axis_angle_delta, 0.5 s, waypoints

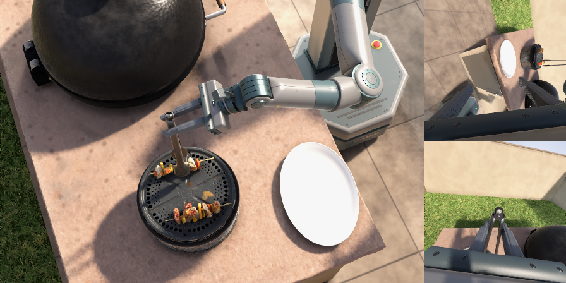R 418 -890 535, -17 -89 -42, -98 19 0, 33. L 700 -20 312, -15 -69 -71, -15 -69 71, 128. Camera 1067 -931 2080, -34 8 -94, 36 93 -5

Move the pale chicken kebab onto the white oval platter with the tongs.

right position: 0.0 0.1 -2.3; rotation: 0.55 0.78 -0.31 0.1; gripper: 3.2
left position: 0.0 0.0 0.0
